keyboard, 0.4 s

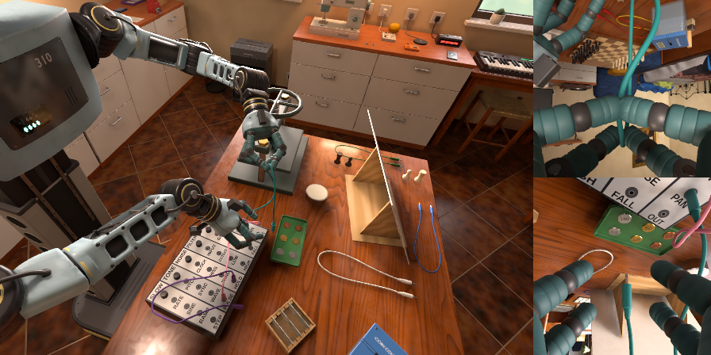R -9 593 383, 62 77 16, -25 0 97, 41, tips 19 -29 131, 19 28 131, -19 30 131, -19 -29 131. L 26 436 447, 21 50 -84, 97 0 25, 0, tips 19 3 110, 19 -7 110, -19 -7 129, -19 7 129. Base. Camera 1520, 4 72 69, 100 -5 0

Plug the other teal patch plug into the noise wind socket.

R> d46 r3 w15 x12 thumb 0 1 0 middle 0 -3 0 ring 0 1 0
